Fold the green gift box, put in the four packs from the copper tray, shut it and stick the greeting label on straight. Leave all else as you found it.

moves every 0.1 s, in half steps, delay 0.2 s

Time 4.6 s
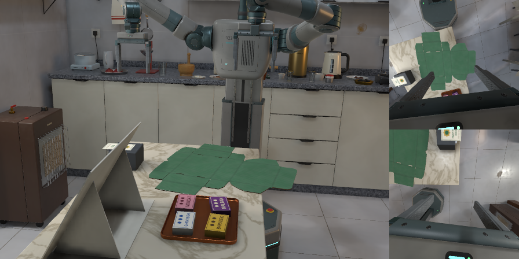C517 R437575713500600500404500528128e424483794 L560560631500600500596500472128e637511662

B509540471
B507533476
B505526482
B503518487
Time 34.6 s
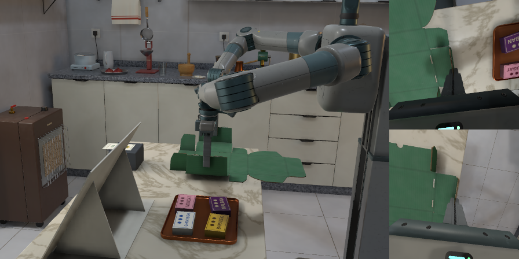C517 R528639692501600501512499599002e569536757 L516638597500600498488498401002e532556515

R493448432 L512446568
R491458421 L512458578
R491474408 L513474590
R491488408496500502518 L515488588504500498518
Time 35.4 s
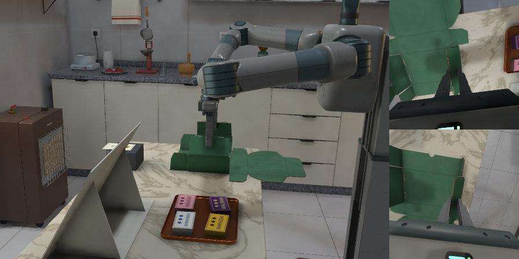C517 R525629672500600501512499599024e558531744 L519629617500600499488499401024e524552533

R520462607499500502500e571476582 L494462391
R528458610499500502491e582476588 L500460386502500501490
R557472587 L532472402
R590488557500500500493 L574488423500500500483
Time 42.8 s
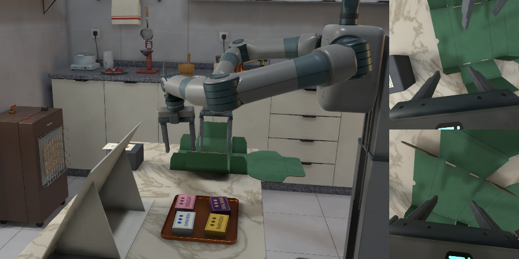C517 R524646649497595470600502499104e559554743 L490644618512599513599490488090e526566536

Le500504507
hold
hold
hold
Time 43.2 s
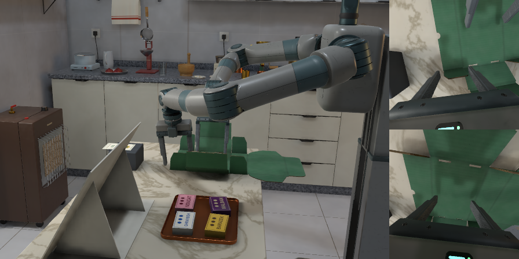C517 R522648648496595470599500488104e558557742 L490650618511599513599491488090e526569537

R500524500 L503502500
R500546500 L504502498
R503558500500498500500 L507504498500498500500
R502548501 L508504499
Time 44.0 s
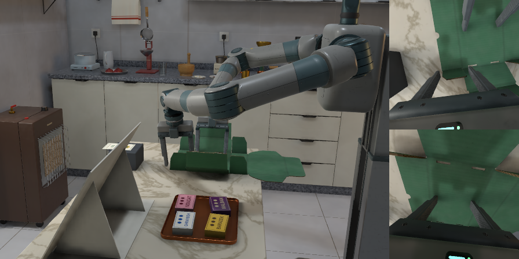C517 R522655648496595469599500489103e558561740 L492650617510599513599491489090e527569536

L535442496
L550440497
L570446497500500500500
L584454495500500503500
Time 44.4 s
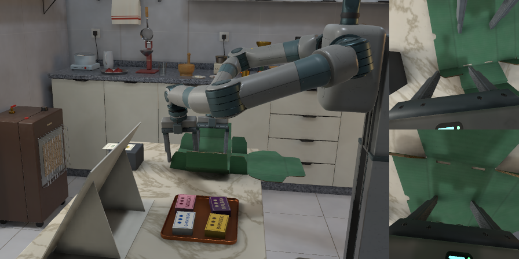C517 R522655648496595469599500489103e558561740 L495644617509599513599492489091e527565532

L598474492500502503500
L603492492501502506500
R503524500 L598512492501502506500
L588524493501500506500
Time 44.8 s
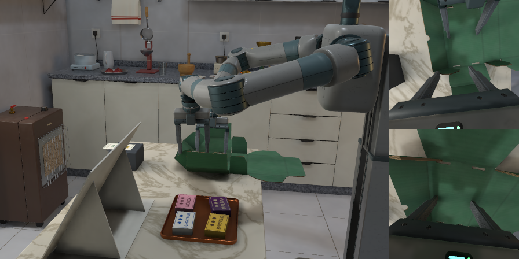C517 R522655648496595469599500489103e558561740 L508636616505599513599496489091e529563525

L562526494500500503500
L539514494500500500508
L532478494500500500500e500484490
L546448489500500500531
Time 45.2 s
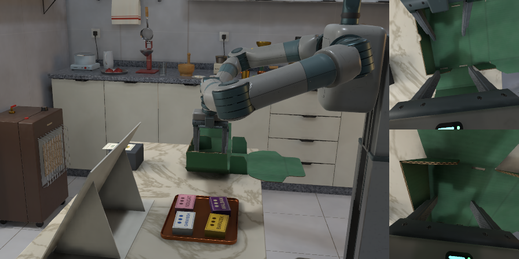C517 R522655648496595469599500489103e558561740 L522639615500599514599501488092e531566521

L577450487500500503500
L603478484501500506500
L600530486501500506500
L577576490
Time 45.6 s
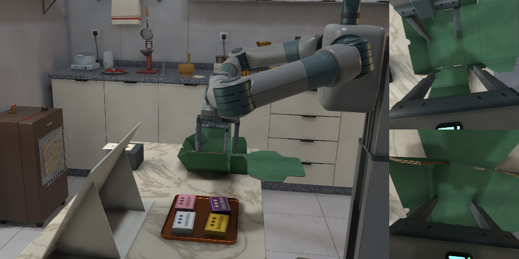C517 R522655648497595469599500489103e558561740 L530633613499599514599503489123e532563519

L545600496
L520598500
L506568499e512534504
hold
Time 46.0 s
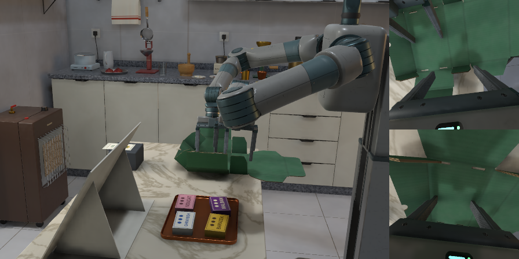C517 R522655648497595469599500489103e558561740 L542645612497599515599505489123e535574518

hold
hold
hold
hold
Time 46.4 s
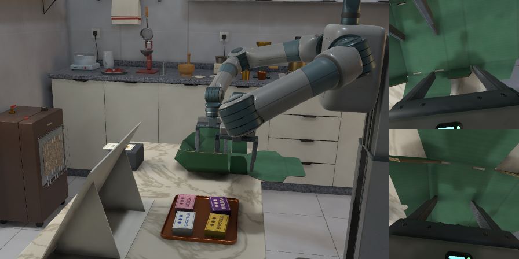C517 R522655648497595469599500489103e558561740 L543651612497599515599505489123e536575518

hold
L497500500
hold
hold
L498500499
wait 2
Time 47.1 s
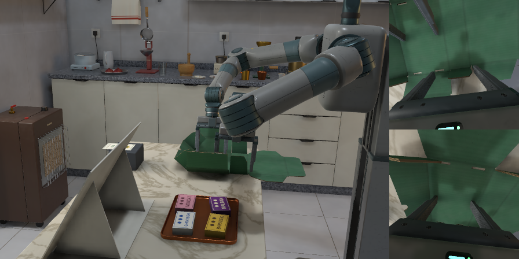C517 R522655648497595469599500489103e558561740 L542651611497599515599505489123e536575518

hold
L494498501
L487492500
L479472502
L473454503
L464440505500500503500
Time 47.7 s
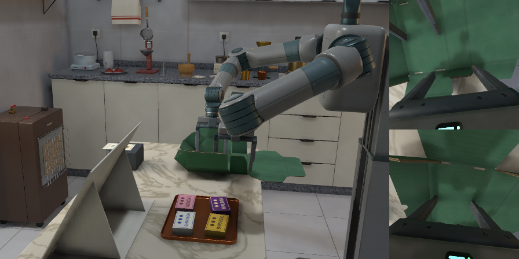C517 R522655648497595469599500489103e558561740 L540650612497599515599505489123e535574518

L450438508500500507500
L430442511500500510500
L415448514500500513500
L402462515501500518500
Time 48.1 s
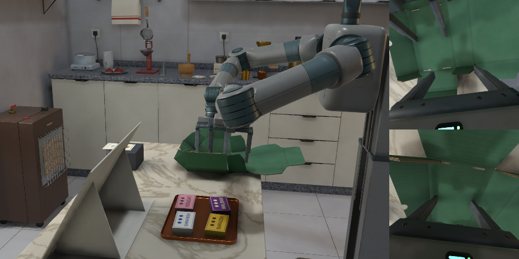C517 R522655648496595469599500488104e558561740 L533639613495599515599506488125e533568518

L399478515502500524500
L403498513503500527500e494494508
L413514510503500527503e497502508
L420524508e497504508
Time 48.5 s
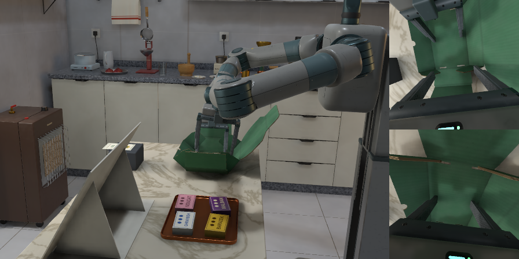C517 R522655648496595469599500488104e558561740 L517634615485598516598517488123e531563520

L431530506501500508500
L449532502498500493500
L466530499498498486500
L481526499500498497500
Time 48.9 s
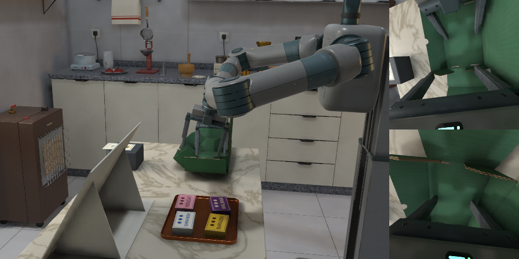C517 R522655648496595469599500488104e558562740 L509637616487598516598515488128e530563522

L500516497502498514482
L517510497503500530500
L530512497503500532460
L531518498503500530471
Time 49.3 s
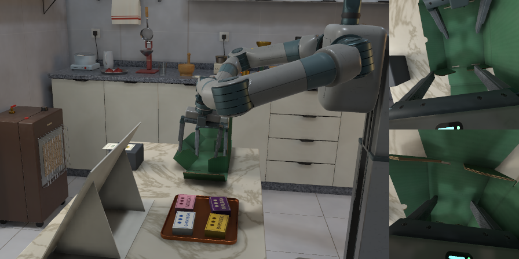C517 R522655648496595469599500488104e558562740 L509637616487598516598515488111e530564522

L530522500502498521462
L528526499500500503500
L516528499498500489488
L518530499496500475500
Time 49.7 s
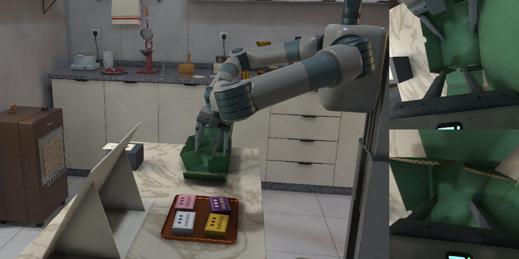C517 R522655648496595469599500488104e558562740 L515639616477596517596525489041e532566520

L517526497495500469492
L518528499495500466500
L517526497495500466492
L514524498496498475500
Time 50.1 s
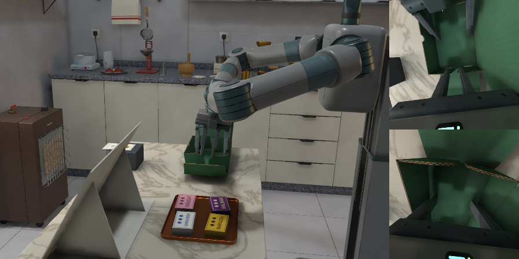C517 R522655648496595469599500488104e558562740 L517640616491598515599511488029e531566521

R506516502500500500500
R506480512498504496500e505482514
R510438527497512490494
R512402554495526479500
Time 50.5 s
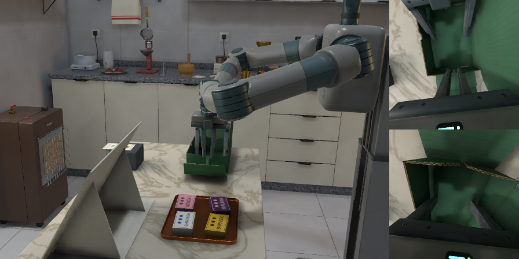C517 R522655649497595469599499487104e558561741 L518641616501599514599501488019e530566523

R513384574491538471496
R513384584489546464500 L508516499
R508384583489548462496
R507390588490550460500
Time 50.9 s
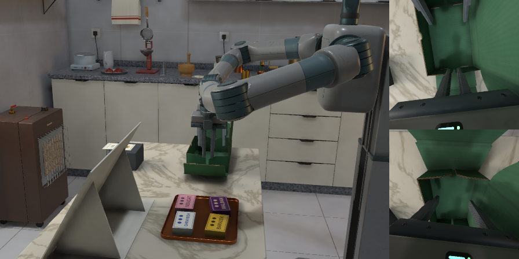C517 R524638659504594465594485470093e565552751 L518641616501599514599501489019e530566523

R510404597489552457495e558462560
R516430613488552459500e572472568
R523456624490550460496 Le499504504
R530480631489548462500
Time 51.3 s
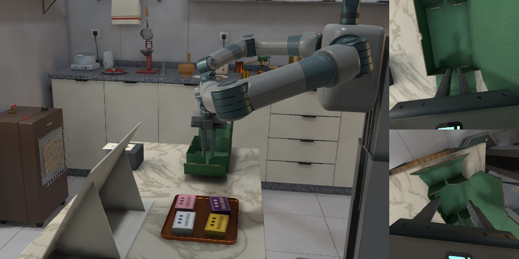C517 R525622675514589457575462446084e575544763 L518641616501599514599501489019e530565523

R534492632490548463495
R543512631489548462500
R547526622490550460496
R557554602489550457500
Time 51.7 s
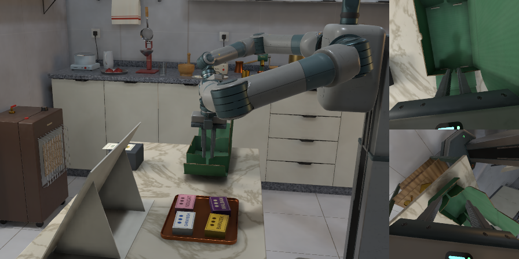C517 R531620700519581445543443430071e590545774 L518641616501599514599501489019e530565523

R563578576491552458495
R570600554490550460500
R567604537492546464500
R549576521493532475500
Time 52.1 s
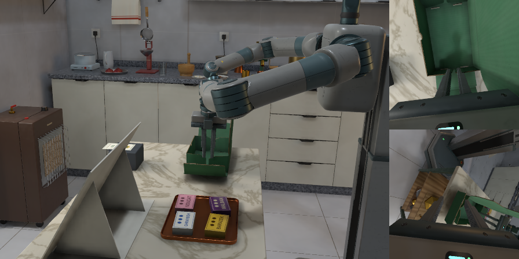C517 R542633713520573434506432427066e603552780 L518641616501599514599501489019e530565523

R526540509
hold
hold
hold
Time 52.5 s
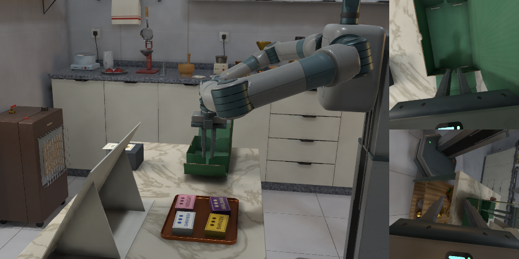C517 R546641715518569430492430429066e608556781 L518641616501599514599501489019e530565523

hold
hold
R501498496
hold
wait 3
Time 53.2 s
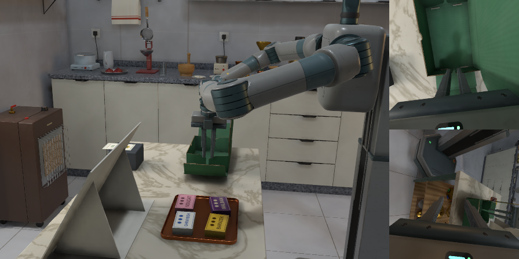C517 R546641715518570431493431428066e608556781 L518641616501599514599501489019e530565523

R499518482503502500500
R496534465506500499500
R494520441501500498500e465510484
R492490427497498498500
R491464418494496495500
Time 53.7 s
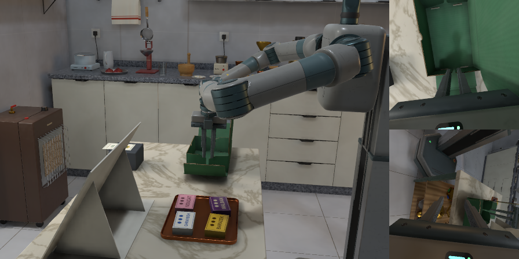C517 R546645710519570432492432427066e605558780 L518641616501599514599501489019e530565523

R492456417495492494504
R491470411496488489500
R489488407495486486500
R489498404492482484500
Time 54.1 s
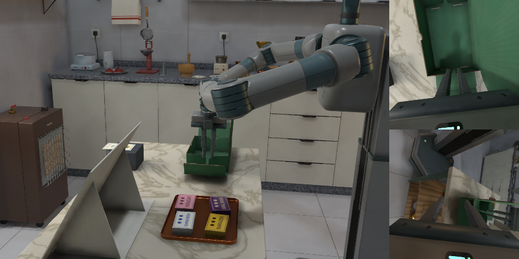C517 R544640699522568430492430429070e598557777 L518641616501599514599501489019e530565523

R488498409487480483500
R491490418486480482500e414526434
R492484427487480480492e420522433
R493480435490478483500
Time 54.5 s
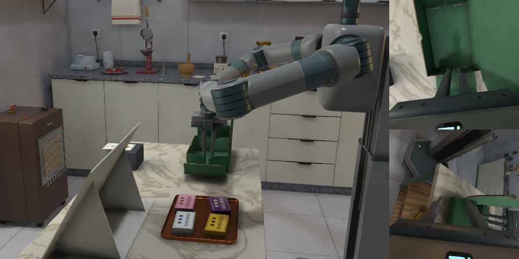C517 R542638682538560430493426433070e584562767 L518641616501599514599501489019e530565523

R492480440493478482486
R494488454507482483500
R495498469522486484495
R499504482533490485500
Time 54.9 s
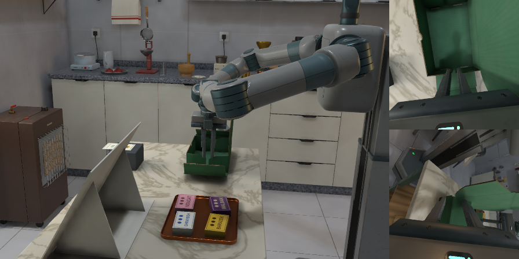C517 R540636672553552433493424435053e572564756 L518641616501599514599501489019e530565523

R499508484536490485503
R497520483543488479500
R497532483549486474500
R498544489553486472503
